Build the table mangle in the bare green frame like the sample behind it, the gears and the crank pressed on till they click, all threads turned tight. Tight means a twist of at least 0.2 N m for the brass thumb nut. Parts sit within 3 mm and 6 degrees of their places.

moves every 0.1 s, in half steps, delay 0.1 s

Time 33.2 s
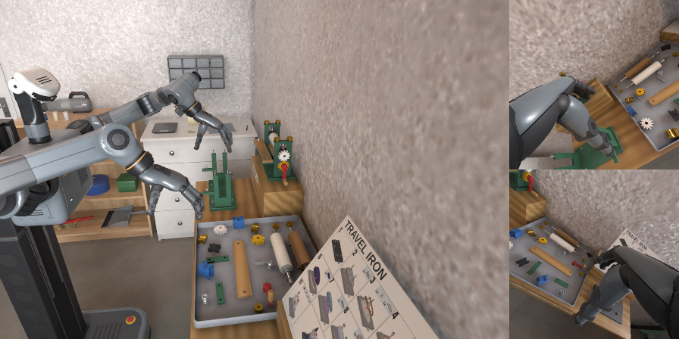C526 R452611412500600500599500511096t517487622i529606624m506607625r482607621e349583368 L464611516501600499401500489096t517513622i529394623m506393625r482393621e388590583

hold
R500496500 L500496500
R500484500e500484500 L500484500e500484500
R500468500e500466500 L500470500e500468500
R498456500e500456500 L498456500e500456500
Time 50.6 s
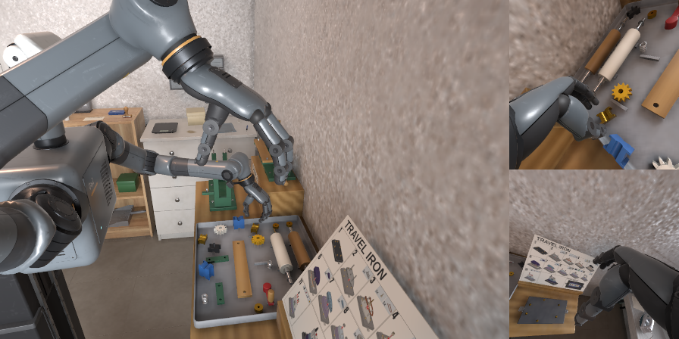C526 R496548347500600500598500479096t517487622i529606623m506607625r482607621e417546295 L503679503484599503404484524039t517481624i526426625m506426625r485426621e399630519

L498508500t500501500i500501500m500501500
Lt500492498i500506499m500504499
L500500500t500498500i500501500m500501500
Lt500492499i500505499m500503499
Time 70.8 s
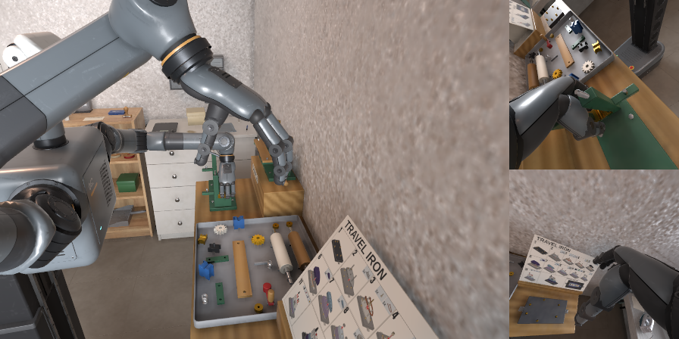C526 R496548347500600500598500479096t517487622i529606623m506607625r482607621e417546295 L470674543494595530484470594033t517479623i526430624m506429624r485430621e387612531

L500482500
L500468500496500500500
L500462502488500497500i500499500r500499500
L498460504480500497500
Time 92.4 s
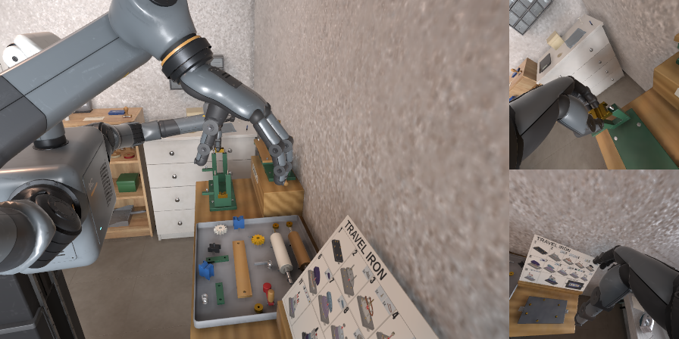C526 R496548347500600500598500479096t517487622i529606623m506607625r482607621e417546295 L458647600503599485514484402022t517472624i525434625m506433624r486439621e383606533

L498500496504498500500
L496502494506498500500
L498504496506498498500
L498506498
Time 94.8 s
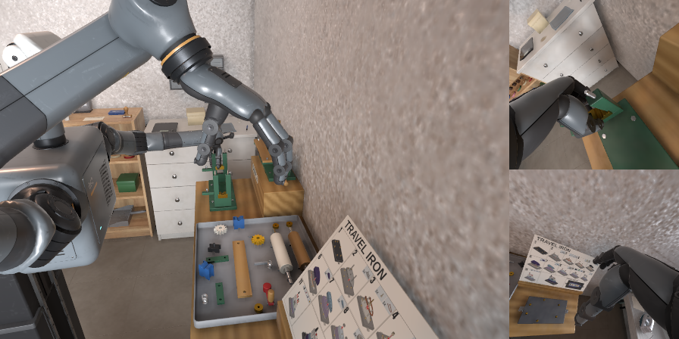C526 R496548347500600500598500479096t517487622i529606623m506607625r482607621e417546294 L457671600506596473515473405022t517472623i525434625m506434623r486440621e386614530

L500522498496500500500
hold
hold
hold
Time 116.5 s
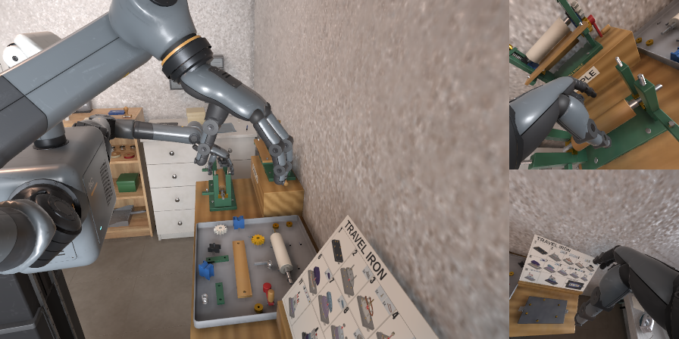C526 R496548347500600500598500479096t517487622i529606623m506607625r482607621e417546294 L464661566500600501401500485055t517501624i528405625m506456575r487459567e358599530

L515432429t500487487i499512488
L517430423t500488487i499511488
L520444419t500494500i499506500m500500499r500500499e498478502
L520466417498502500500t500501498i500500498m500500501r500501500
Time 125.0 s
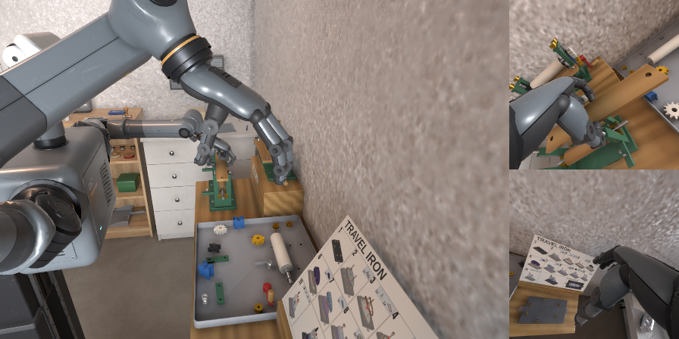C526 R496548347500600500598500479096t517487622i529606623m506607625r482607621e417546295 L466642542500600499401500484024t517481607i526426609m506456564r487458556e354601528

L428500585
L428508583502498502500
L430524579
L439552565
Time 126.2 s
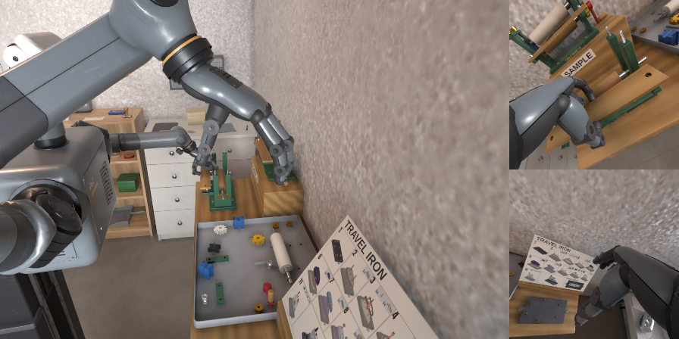C526 R496548347500600500598500479096t517487622i529606623m506607625r482607621e417546295 L446668570500600499402499483024t517481607i526426609m506456564r487458556e346612521

L500500498
hold
hold
hold
hold
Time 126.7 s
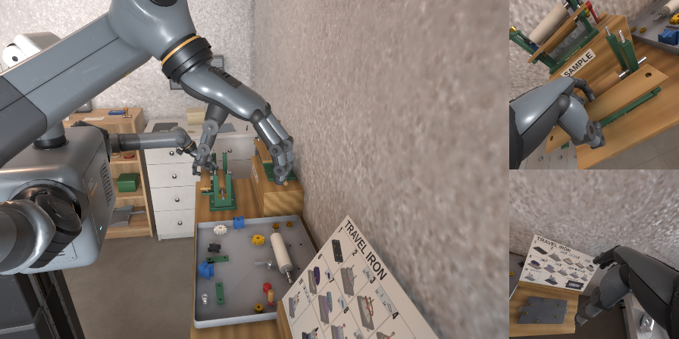C526 R496548347500600500598500479096t517487622i529606623m506607625r482607621e417546295 L446669570500600500402500483024t517481607i526426609m506456564r487458556e346612521

hold
L504500502498498498500
L508502502
L506506502
L504508500
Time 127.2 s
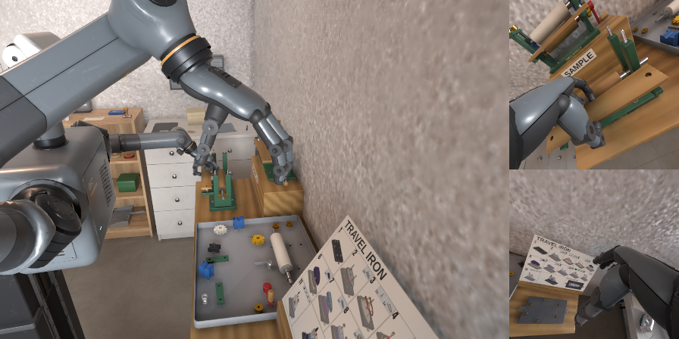C526 R496548347500600500598500479096t517487622i529606623m506607625r482607621e417546295 L447669570501600499402500482024t517481607i526426609m506456564r487458556e347613521

L500510500
L500512500
L500512500
L500510500
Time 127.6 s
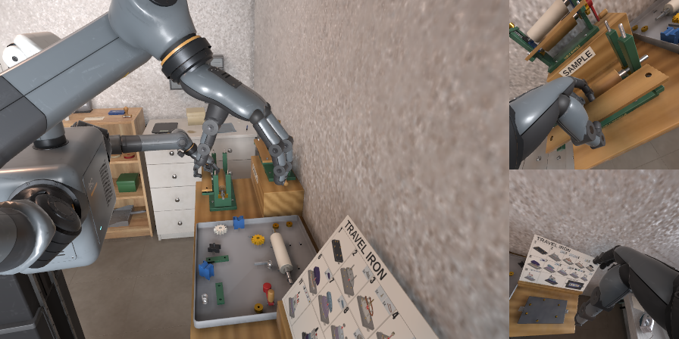C526 R496548347500600500598500479096t517487622i529606623m506607625r482607621e417546295 L447672570500600499402500482024t517481607i526426609m506456564r487458556e347614521

L500510500
L500510498
L500510498
hold
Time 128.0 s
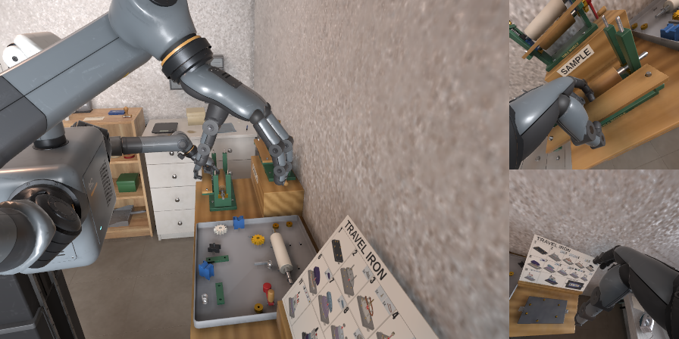C526 R496548347500600500598500479096t517487622i529606623m506607625r482607621e417546295 L447674570501600499402500482024t517481607i526426609m506456564r487458556e348615521

hold
L500500500
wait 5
Lt501497500i500503499
Lt500500499i500501500
Lt500501500i500499500
Lt500502500i500498500
Lt500503500i500498500
Lt500502500
Li500499500
Lm500501505r500501504
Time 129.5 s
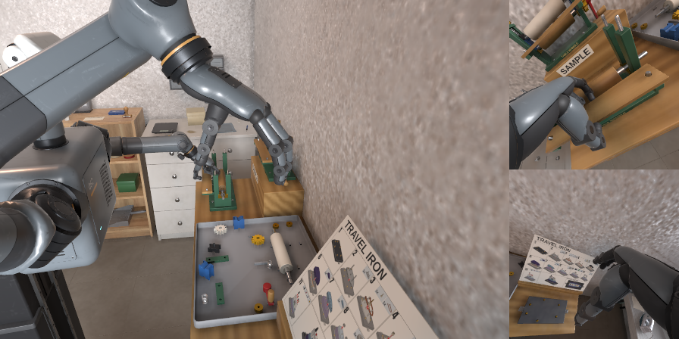C526 R496548347500600500598500479096t517487622i529606623m506607625r482607621e417546295 L447674570501600499402500482029t517484608i527423609m506456564r487458556e348615521

Lm500500506r500501505
Lm500500506r500500507
Lm500500506r500501506
L500496500m500500505r500501505
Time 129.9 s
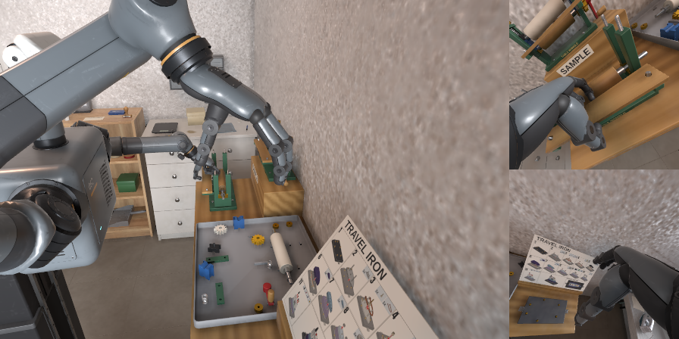C526 R496548347500600500598500479096t517487622i529606623m506607625r482607621e417546295 L447674570501600499402500482029t517484608i527423609m506456570r487459562e348615521

L500488500
L498476500
L498464500m500500501
L500464500
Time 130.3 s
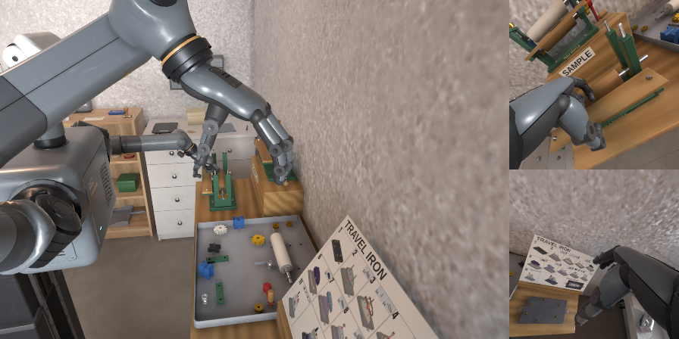C526 R496548347500600500598500479096t517487622i529606623m506607625r482607621e417546295 L447670570501600499402500482029t517484608i527423609m506456574r487460566e347614521

L500472500
L500482500
hold
hold
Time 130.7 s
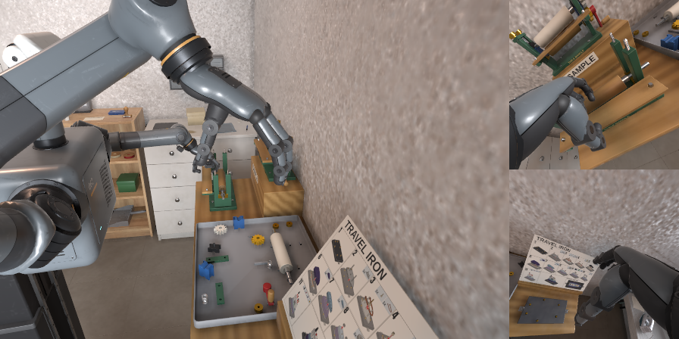C526 R496548347500600500598500479096t517487622i529606623m506607625r482607621e417546295 L447665570501600499402500482029t517484608i527423609m506457575r487460566e347612521

hold
Lt500501501i500499502m500500501
Lt500505508i500493510m500499512r500501505
Lt500514514i501482515m500489531r500499524
Lt500523513i502477512m500460546r499473549
Lt500523507m500440537r495439549
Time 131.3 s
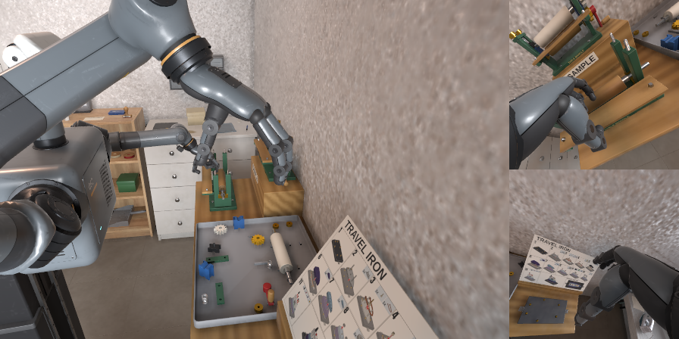C526 R496548347500600500598500479096t517487622i529606623m506607625r482607621e417546295 L447665570501600499402500482039t517490615i527414619m506456588r487462574e347612521

Lm500454518r495439530
Li500496499m500474502r497462507
Lm500488499r498483498
Lr499492498
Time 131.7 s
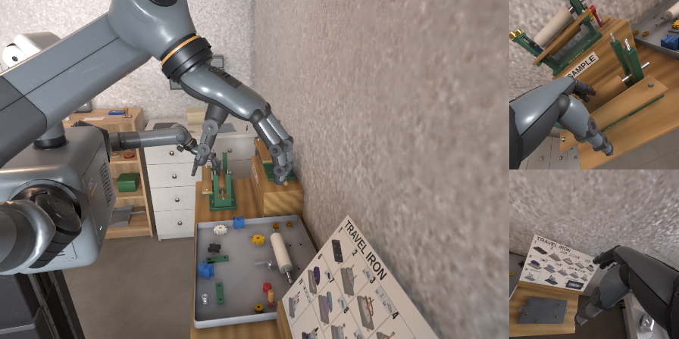C526 R496548347500600500598500479096t517487622i529606623m506607625r482607621e417546295 L447665570501600499402500482096t516512622i529396624m506400625r483401623e347612521

Lm500496500
L502494498t500490502i500505501m500507500r500504499
L504484496500502500500t500484502i499510501m500512500r501511500
L511468484500512502500t500484501i499511501m500512500r501512500
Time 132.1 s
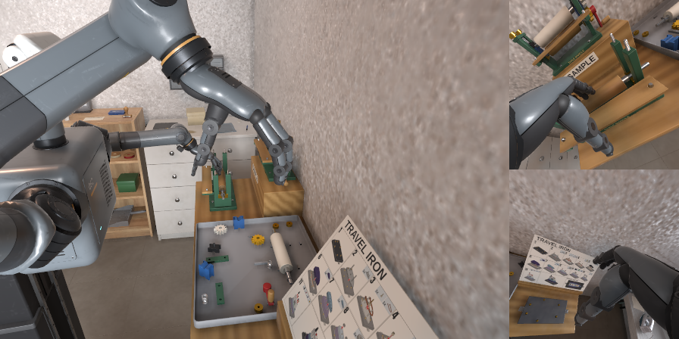C526 R496548347500600500598500479096t517487622i529606623m506607625r482607621e417546295 L447665570501600499402500482096t517511622i529396624m506395625r482395621e347612521

L524452463500526502500t500489500i499512500m500512500r501512500
L536440448500538502500t500491500i499511500m500512500r501512500
L541436438500544504500t500488500i499511500m500512500r501512500
L543434434500546504500t500487500i499511500m500512500r501512500
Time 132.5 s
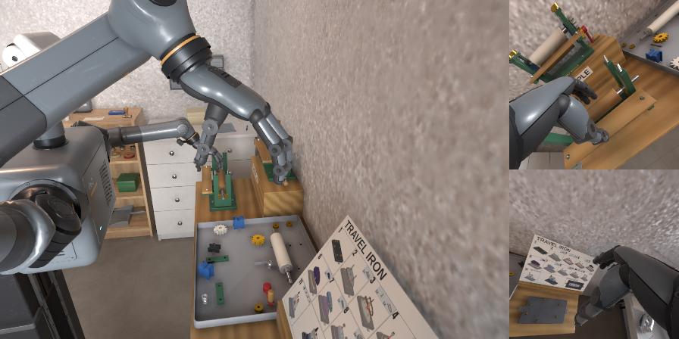C526 R496548347500600500598500479096t517487622i529606623m506607625r482607621e417546295 L451655563499600499400499499066t517493624i527411625m506411625r484411621e349609524

L545432434500546502500t500489500i499511500m500512500r501512500
L545440432500546502500t500501500i500501500m500501500r500505500
L545458430500548504500t500497499i500503499m500502499r500505500e553466526
L547482430502550504500t500499500i500504500m500504500
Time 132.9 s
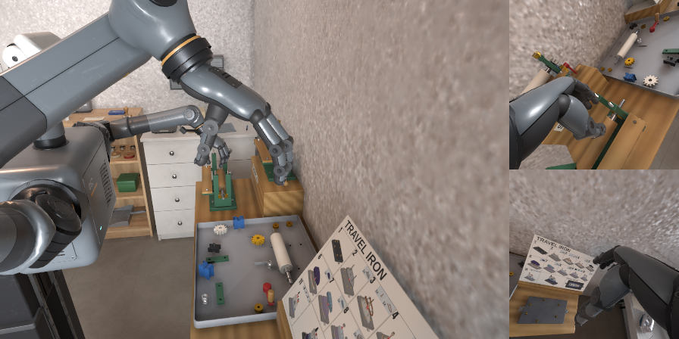C526 R496548347500600500598500479096t517487622i529606623m506607625r482607621e417546295 L461642549497600500406497533042t517481624i526423625m506424625r485424621e358603529

L547506430502550502500t500499500i500503500m500502500
L547532430502550502500t500495499i500504500m500503500
L545552432502548502500t500498500m500502500
L543564432502546500500t500497500m500502500
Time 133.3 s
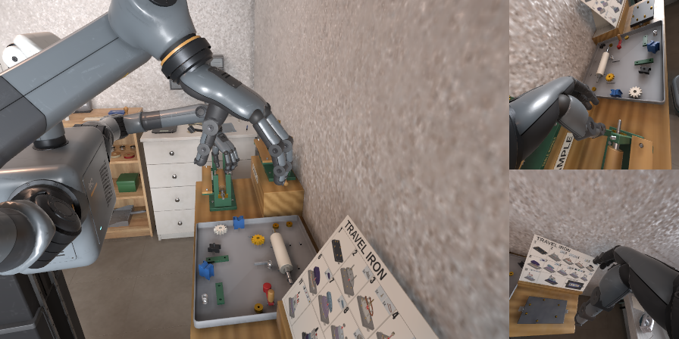C526 R496548347500600500598500479096t517487622i529606623m506607625r482607621e417546295 L471642533495600504425493565039t517480624i526425625m506425625r485427621e371599533

L543566432502546500500t500501500
L543566432502546500500
L543566432502546500500t500501500
L539568438502542500500
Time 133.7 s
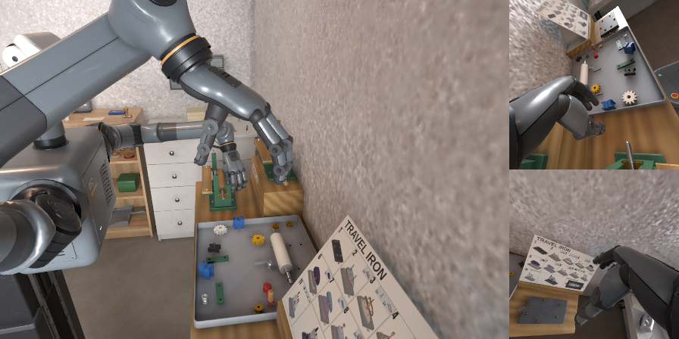C526 R496548347500600500598500479096t517487622i529606623m506607625r482607621e417546295 L480656519496600507452491587035t517479623i526427624m506427624r485427621e386608532

L534568445502536500500
L526560461502528500500
L513544481
L502526494500504500500
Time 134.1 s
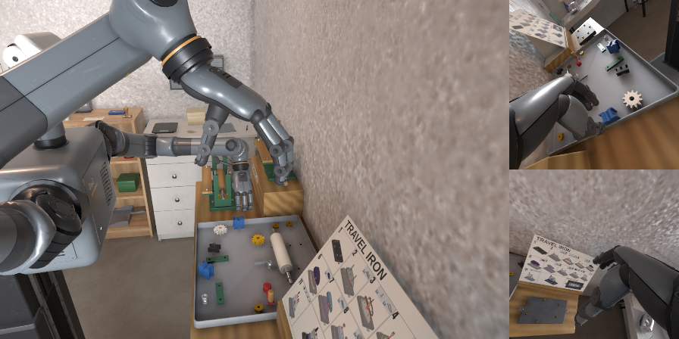C526 R496548347500600500598500479096t517487622i529606623m506607625r482607621e417546295 L488670507497599510478490597036t517479623i526427624m506427624r485427621e399617527

L498512500
hold
hold
hold
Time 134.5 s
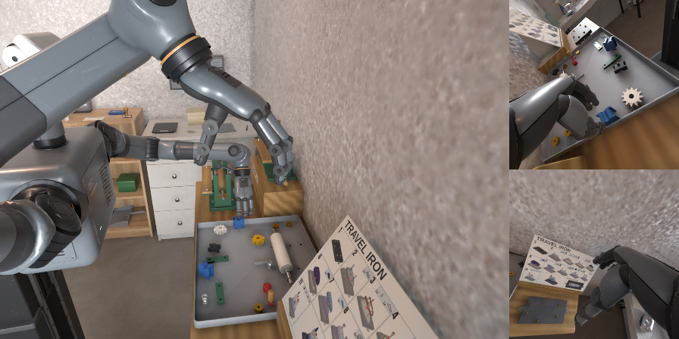C526 R496548347500600500598500479096t517487622i529606623m506607625r482607621e417546295 L488674506497599510480490597036t517479623i526427624m506427624r485427621e400619526

hold
hold
L500510500
L500522498
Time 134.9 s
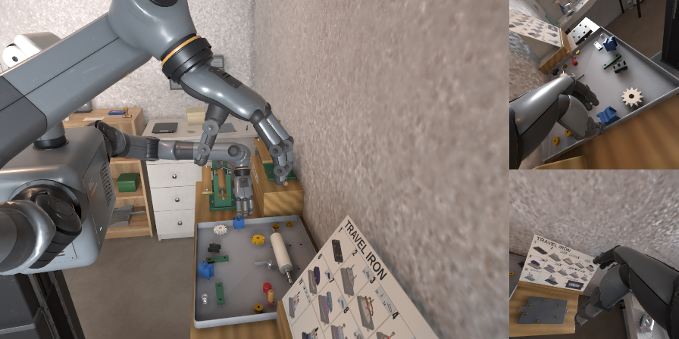C526 R496548347500600500598500479096t517487622i529606623m506607625r482607621e417546295 L488674506497599510479490597036t517479623i526427624m506427624r485427621e400619526

L500532498
L500536500
L500534500
L500526500
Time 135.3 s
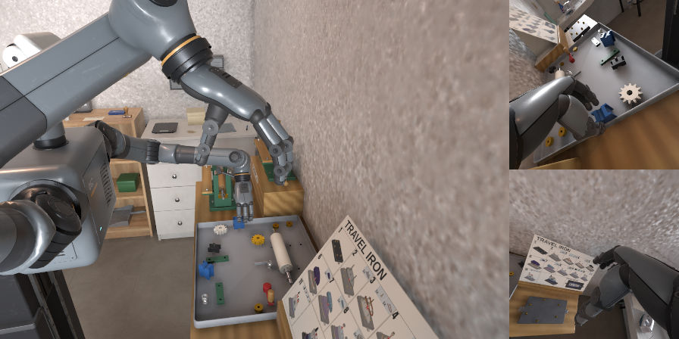C526 R496548347500600500598500479096t517487622i529606623m506607625r482607621e417546295 L489681506497599510479490597036t517479623i526427624m506427624r485427621e401621525

L500514500502500498500
hold
hold
Lt500497500i500502500m500503500r500503500
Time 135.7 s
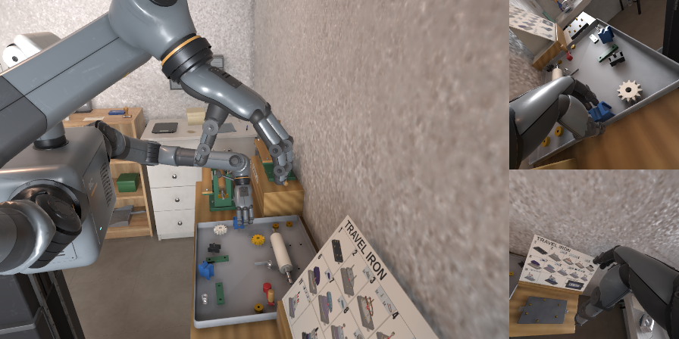C526 R496548347500600500598500479096t517487622i529606623m506607625r482607621e417546295 L489684506498599511479489597036t517479623i526427624m506427624r485427621e401622524

Lt500495500i500504500m500505500r500505500
Li500504500m500505500r500505500
Lt500496500i500504500m500505500r500505500
Lt500496500i500504500r500504500
Lt500498500i500501500m500501500
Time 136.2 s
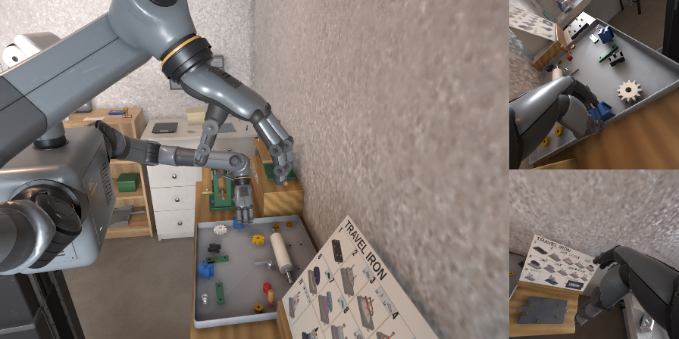C526 R496548347500600500598500479096t517487622i529606623m506607625r482607621e417546295 L489684506498599511479489597026t517474623i525431624m506433625r486432621e401622524

Lt501494498i500502499m500501499r500504500
Lt501490498i500504499m500502499
Lt501490498i500505499m500503499
Li500506499m500505499
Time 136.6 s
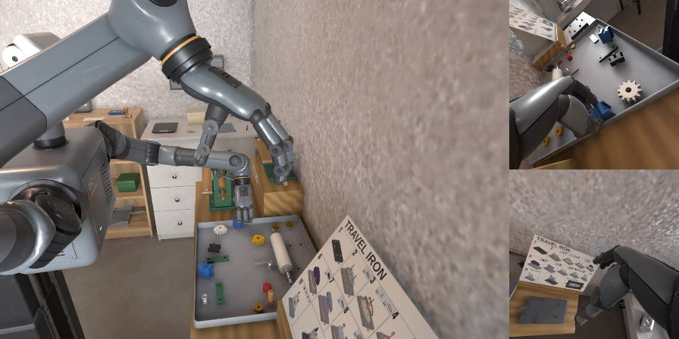C526 R496548347500600500598500479096t517487622i529606623m506607625r482607621e417546295 L489684506498599511479489597023t517472623i525433624m506433624r486437621e401622524

Lt500491498i499507499r500502500
Lm500506499
Lt501490497
L500498500m500505498
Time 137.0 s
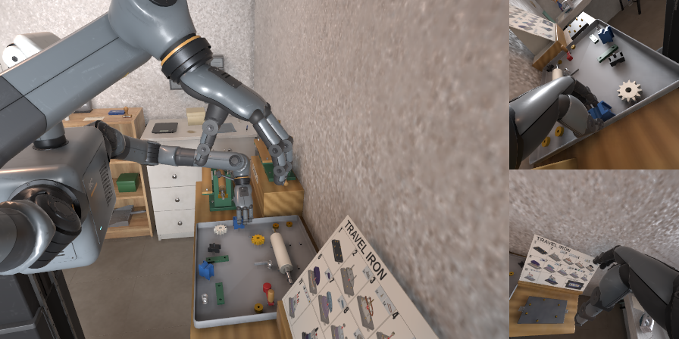C526 R496548347500600500598500479096t517487622i529606623m506607625r482607621e417546295 L489684506498599511479489597022t516472623i525434625m506434625r486439621e401622524

L500484500
L498466504t501491498i500505498
L491442516i500506498
L483422531t501490498
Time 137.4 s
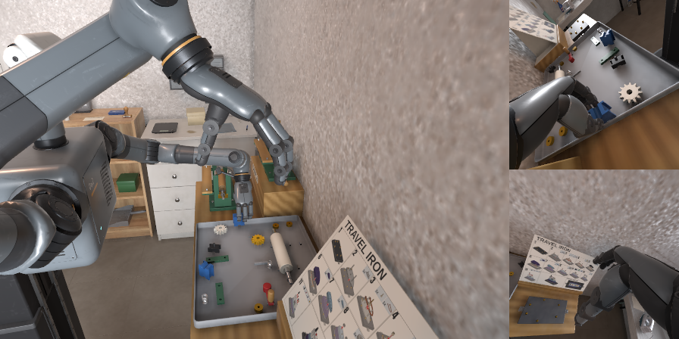C526 R496548347500600500598500479096t517487622i529606623m506607625r482607621e417546295 L488679507498599511480489597022t517472623i525434624m506434625r486439621e400621525

L474412549500502500500
L469414559
L467414563500504502500
L467414563500504502500
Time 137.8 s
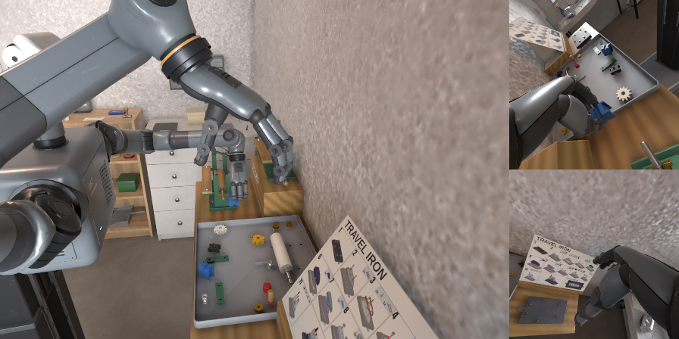C526 R496548347500600500598500479096t517487622i529606623m506607625r482607621e417546295 L483660517499599511481489598022t517472623i525434624m506434624r486439621e395613530

L467414563e479450517
L467416563500502500500e481450515
L467416563500504500500e483454511
L467420563e492456510
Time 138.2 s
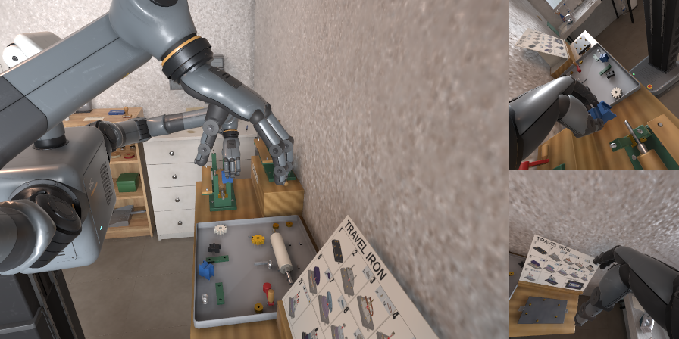C526 R496548347500600500598500479096t517487622i529606623m506607625r482607621e417546294 L476642531499599511483489598022t517472623i525434624m506434624r486439621e390602534

L472440555500502502500
L476470545500502502500
L487510527
L495542512
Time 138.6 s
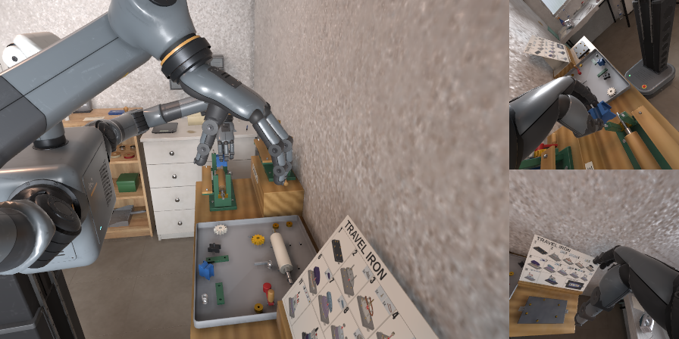C526 R496548347500600500598500479096t517487622i529606623m506607625r482607621e417546295 L470632542499599510485490598022t517472623i525434624m506434624r486439621e388595535

L500548502
L500538500
L500520500
L500506498
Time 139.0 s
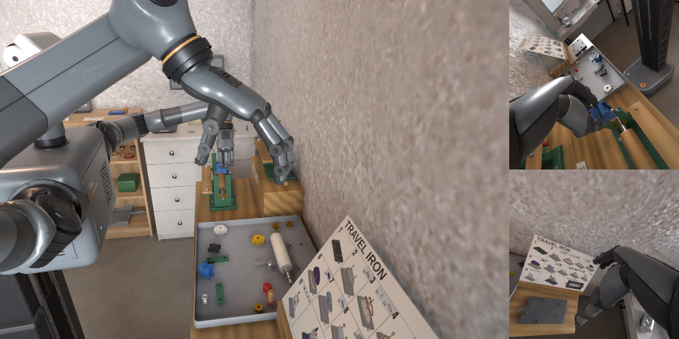C526 R496548347500600500598500479096t517487622i529606623m506607625r482607621e417546295 L469641543498599510485490598022t517472623i525434624m506434624r486439621e388598535

L500500498
hold
hold
L500500500
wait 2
L500502500
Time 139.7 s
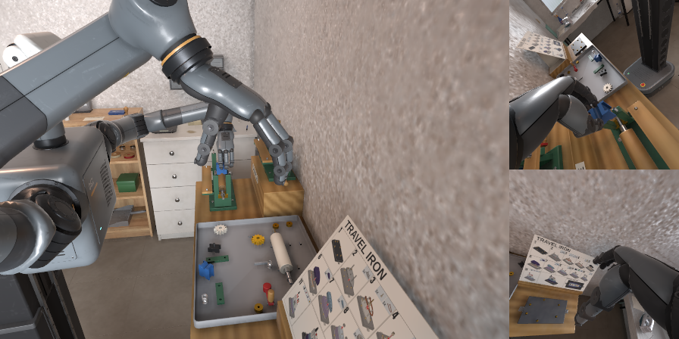C526 R496548347500600500598500479096t517487622i529606623m506607625r482607621e417546295 L470641543499599510485489598022t517472623i525434624m506434624r486439621e388599535

L500504502498502500500
L500508502496502500500
L500510500
L500512500
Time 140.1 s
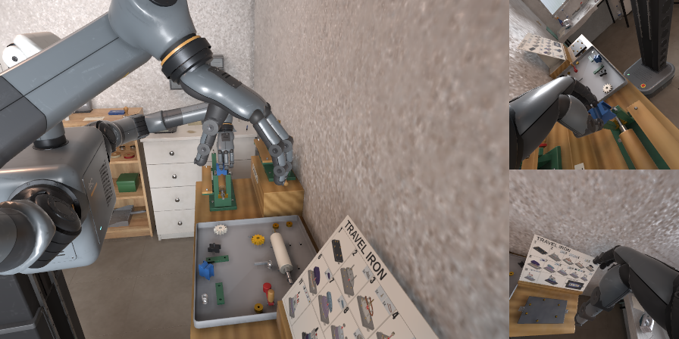C526 R496548347500600500598500479096t517487622i529606623m506607625r482607621e417546295 L470642543499600509486491599022t517472623i525434624m506434624r486439621e388599535

L500510500
L500510500
hold
hold
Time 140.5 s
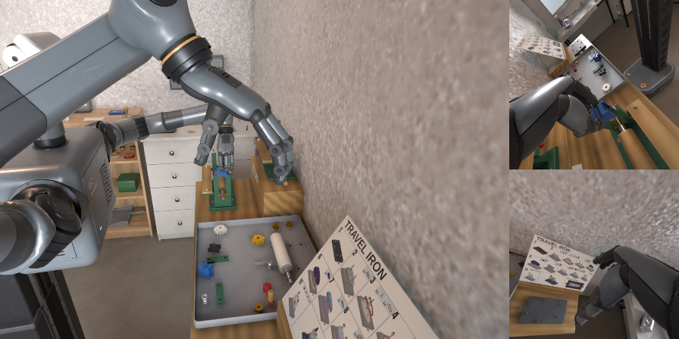C526 R496548347500600500598500479096t517487622i529606623m506607625r482607621e417546295 L470645543499600509486491599022t517472623i525434624m506434624r486439621e388601534

hold
L500512500
L500528500
L500544500
L500552502
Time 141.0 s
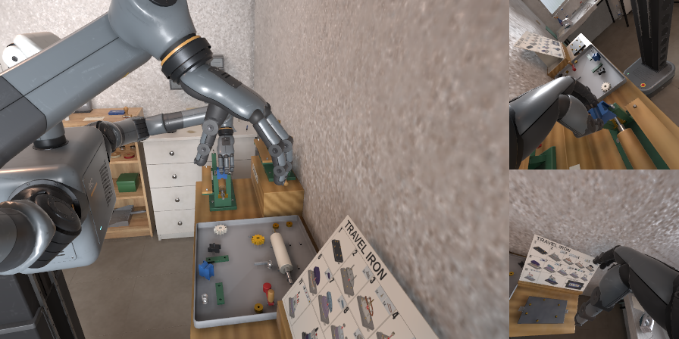C526 R496548347500600500598500479096t517487622i529606623m506607625r482607621e417546295 L470648543499600509486491599022t517472623i525434624m506434624r486439621e388602534

L498556502
L498556502r500502499
L500542502
L500530502
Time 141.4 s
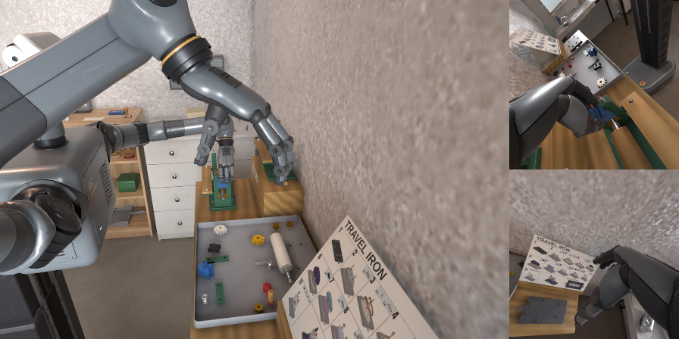C526 R496548347500600500598500479096t517487622i529606623m506607625r482607621e417546295 L470659543499600509486491599022t517472623i525434624m506434624r486438621e389607533

L500520502
L500514502
L500510502
L500510502
